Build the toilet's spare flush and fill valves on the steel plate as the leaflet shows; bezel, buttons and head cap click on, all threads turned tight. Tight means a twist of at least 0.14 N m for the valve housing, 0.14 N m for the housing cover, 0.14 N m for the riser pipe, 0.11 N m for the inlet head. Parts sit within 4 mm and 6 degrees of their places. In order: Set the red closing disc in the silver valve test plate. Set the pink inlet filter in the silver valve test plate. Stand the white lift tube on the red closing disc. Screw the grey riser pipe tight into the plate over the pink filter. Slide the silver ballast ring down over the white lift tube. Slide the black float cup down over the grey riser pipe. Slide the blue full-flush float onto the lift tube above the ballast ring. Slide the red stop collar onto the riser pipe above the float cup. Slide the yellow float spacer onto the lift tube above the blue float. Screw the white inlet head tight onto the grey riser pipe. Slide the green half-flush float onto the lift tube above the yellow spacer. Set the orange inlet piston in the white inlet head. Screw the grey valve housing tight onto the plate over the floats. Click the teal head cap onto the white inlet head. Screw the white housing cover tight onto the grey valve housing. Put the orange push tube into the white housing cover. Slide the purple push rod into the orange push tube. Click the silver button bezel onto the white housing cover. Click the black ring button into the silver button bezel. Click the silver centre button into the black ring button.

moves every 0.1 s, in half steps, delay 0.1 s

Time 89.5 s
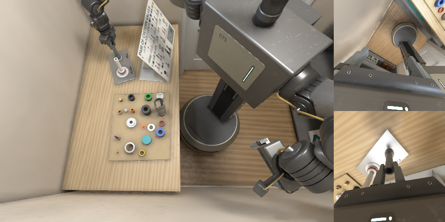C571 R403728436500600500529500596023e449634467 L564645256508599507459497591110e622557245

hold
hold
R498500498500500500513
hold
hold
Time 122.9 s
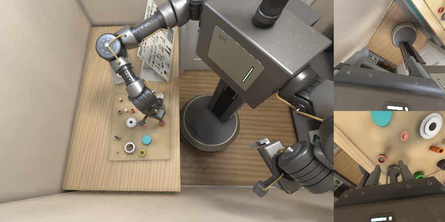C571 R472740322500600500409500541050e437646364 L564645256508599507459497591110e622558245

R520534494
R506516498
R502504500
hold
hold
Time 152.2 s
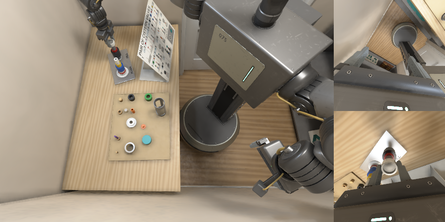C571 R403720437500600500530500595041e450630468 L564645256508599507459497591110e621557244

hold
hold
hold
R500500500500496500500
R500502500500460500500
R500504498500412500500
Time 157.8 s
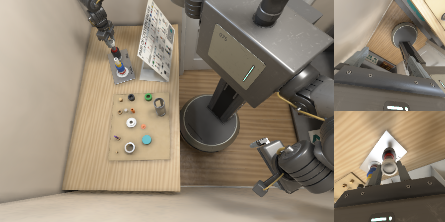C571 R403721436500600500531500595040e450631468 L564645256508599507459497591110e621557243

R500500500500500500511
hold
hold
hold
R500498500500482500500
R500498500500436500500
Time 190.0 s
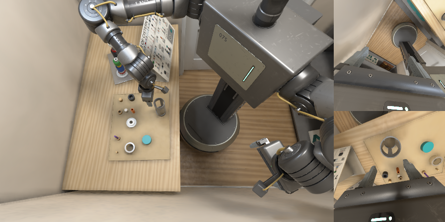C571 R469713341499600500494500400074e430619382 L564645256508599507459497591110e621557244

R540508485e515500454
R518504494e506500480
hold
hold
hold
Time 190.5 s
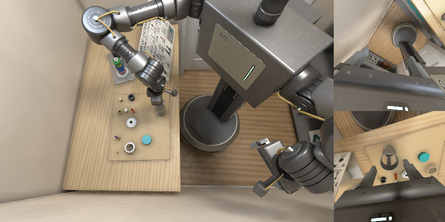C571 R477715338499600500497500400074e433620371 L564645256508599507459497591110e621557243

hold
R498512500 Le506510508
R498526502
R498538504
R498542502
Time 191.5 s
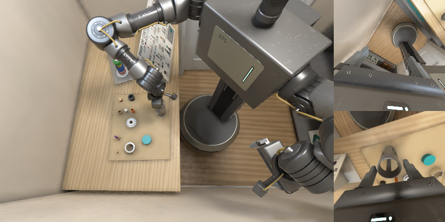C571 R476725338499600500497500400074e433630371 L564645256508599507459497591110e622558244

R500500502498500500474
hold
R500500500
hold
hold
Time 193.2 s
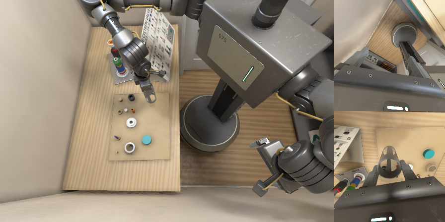C571 R461706355500600499528499404058e428612399 L564645256508599507459497591110e622558244

R433450573502434502500
R431454575500432500500
R431456577500432500500e530476608
R431458575500432500500e535476597
R431458575502432502500e533492588
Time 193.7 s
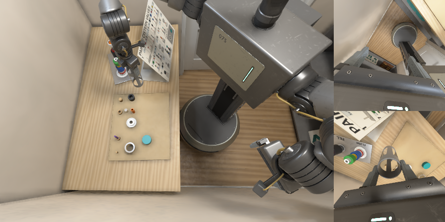C571 R443694374501600500576499435058e433605431 L564645256508599507459497591110e622558244

R431462575502436502500e531504578
R429464577502440502500e533496566
R427470579502446500500e531498558
R427476579502450500500e527498548
R431488575502460502500e521502536
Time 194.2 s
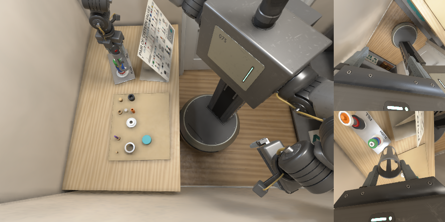C571 R425684394501600499599499486058e442604451 L564645256508599507459497591110e622558244

R441502563502472502500e514504524
R459516543502486502500e506508512
R480520520
R492514506
hold
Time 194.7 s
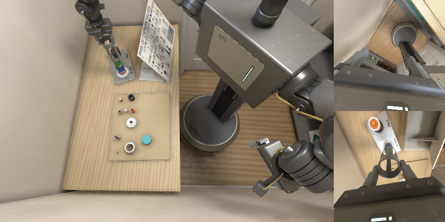C571 R413685408500600500600500508059e445606457 L564645256508599507459497591110e622558244

R500500500
hold
hold
R500506500
R500510500
R500516500
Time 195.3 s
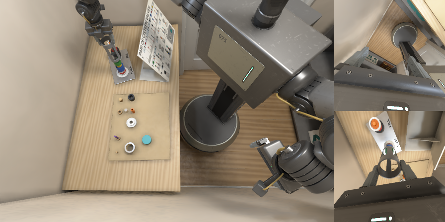C571 R412686408500600500600500508059e445606457 L564645256508599507459497591110e622558244

R500522500
R500544500
R500570500
R502588500e488550500
R500592500e488556500
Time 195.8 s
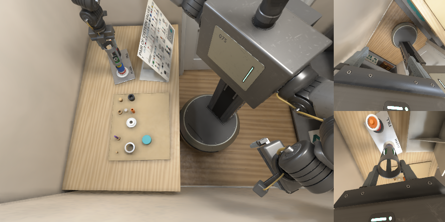C571 R412696408500600500600500508059e443610456 L564645256508599507459497591110e622558244

R500590502e488552494
R500582502e490546494
R502558500e494536496
R500538500e496522496
R500526500e498514500
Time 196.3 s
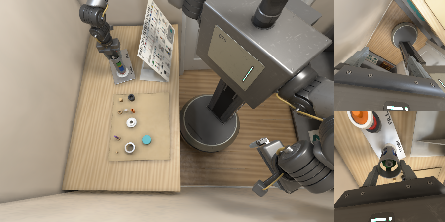C571 R412718408500600500600500508059e440623455 L564645256508599507459497591110e622558244

R500522500e498518498
R500516500e498516498
R500508500500502500500e500510502
R502504502500518500500
R502504502500542500500
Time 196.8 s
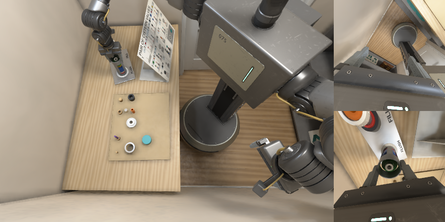C571 R412723408500600500600500507058e440626455 L564645256508599507459497591110e622558244

R502504502500572500500
R500504502500596500500
R502504502500610500500
R502504502500614500500e502502502
R502504502500614500500
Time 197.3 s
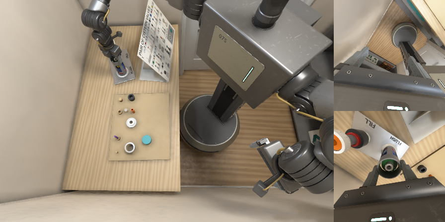C571 R412723408500600500582500443058e440628455 L564645256508599507459497591110e622558244

R502504502500614500500
R502504502500612500500
R502504504500614500500
R502504504500614500500e500500500 Le500500500
R502504502500614500500
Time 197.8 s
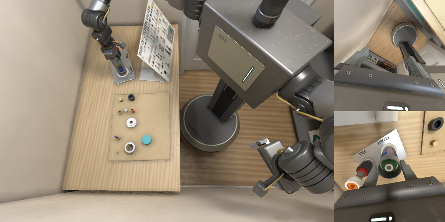C571 R412723408500600500495500400058e440629456 L564645256508599507459497591110e622558244

R502504502500614500500
R502504502500614500500e502500502
R502504502500612500500
R502504502500614500500
R502504502500614500500
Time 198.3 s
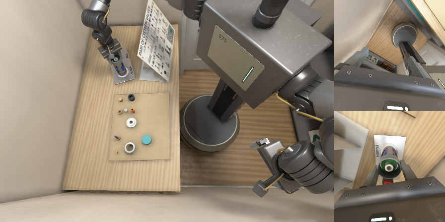C571 R412723408500600500412500452058e440629456 L564645256508599507459497591110e622558244

R502504502500614500500e500500502
R502504502500614500500
R502504502500612500500
R502504502500614500500
R502504502500614500500
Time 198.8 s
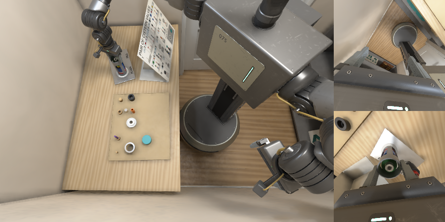C571 R412723408500600500413500550058e440630456 L564645256508599507459497591110e622558244

R502504502500614500500e500500502
R502504502500606500500
R502504502500568500500
R502504502500528500500
hold
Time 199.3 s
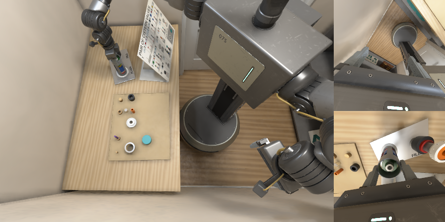C571 R412723408500600500484500599058e440631456 L564645256508599507459497591110e622558244

hold
R500500500
hold
hold
hold
R500500500500500500510
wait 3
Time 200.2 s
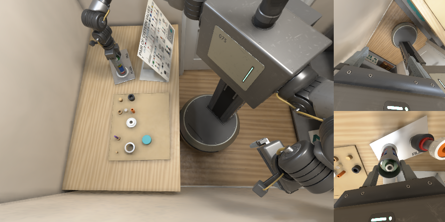C571 R412723408500600500487500599061e440631456 L564645256508599507459497591110e622558244

R500500500500498500500
R502502502500468500500
R502504502500432500500
R502502502500412500500
R500500500500408500500
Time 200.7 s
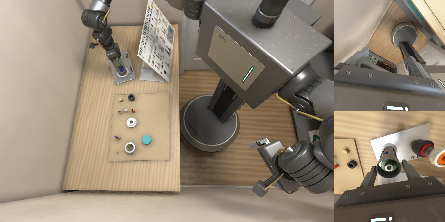C571 R412724408500600500464500593068e441631456 L564645256508599507459497591110e622558244

R500500500500406500500
R500500500500406500500e500492500
R502500500500406500500
R500498498500406500500
R500500500500420500500
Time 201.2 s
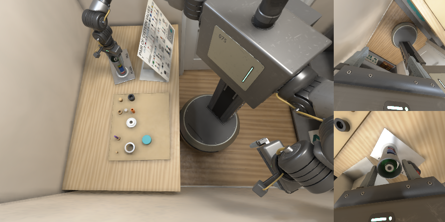C571 R412724408500600500406500535068e440630456 L564645256508599507459497591110e622558244

R500500500500442500479
R500500500500466500500
hold
hold
R504500502500502500500
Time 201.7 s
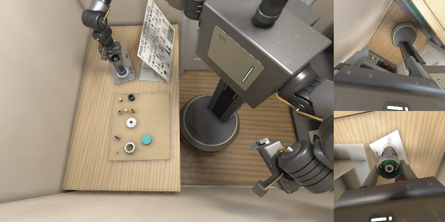C571 R412724408500600500401500490058e440630456 L564645256508599507459497591110e622558245

R504500502500534500500
R504500500500576500500
R504500500500602500500e498498500
R504500500500608500500
R502500500500608500500
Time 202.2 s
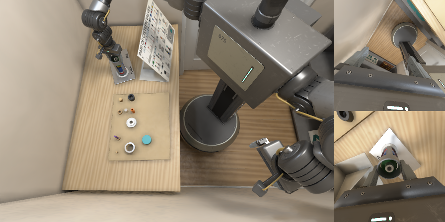C571 R412724408500600500406500534058e440630456 L564645256508599507459497591110e622558244

R502500502500606500500
R502500502500598500500
R502500502500584500500
R502500502500566500500
R502500502500550500500
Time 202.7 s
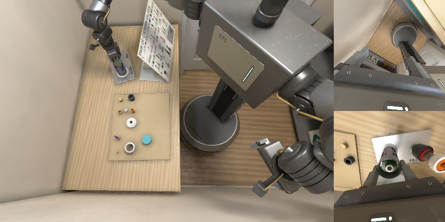C571 R412724408500600500467500594058e441632456 L564645256508599507459497591110e622558244

R502500502500530500500e498496500
hold
R502500502500504500500
hold
hold
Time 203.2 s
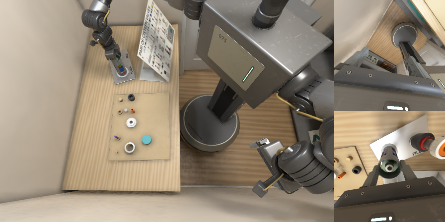C571 R412724408500600500490500599058e441631456 L564645256508599507459497591110e622558244

R502500502500500500514
hold
hold
hold
hold
hold
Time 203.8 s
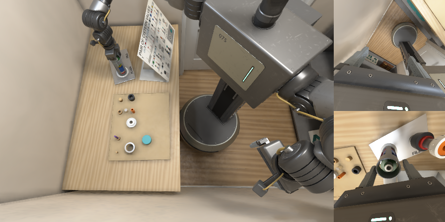C571 R413724409500600500490500599072e441631456 L564645256508599507459497591110e622558244

R500492500
R500476500
R500456500500500500494
R500442500
R504440490e502472500
R512458468e490468482
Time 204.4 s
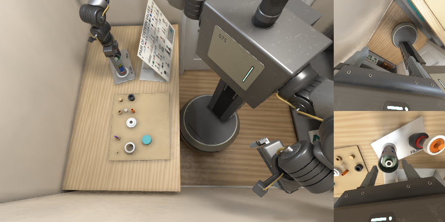C571 R412716409500600500490500599066e442629458 L564645256508599507459497591110e622558244

R521482444e479468462
R531502418500494498500
R537514403500486500500
R541522397500482500500
R541526399500480500500
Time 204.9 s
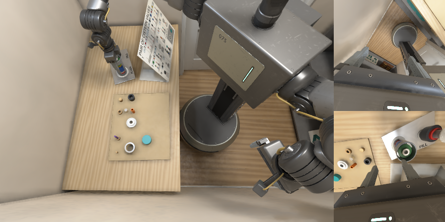C571 R419712392500600500485500599066e435623446 L564645256508599507459497591110e622558245

R541528399500476500500
R541530397500474500500e472508394
R541530397498472498500e478506394
R539530399498472498500
R539532401500472500500
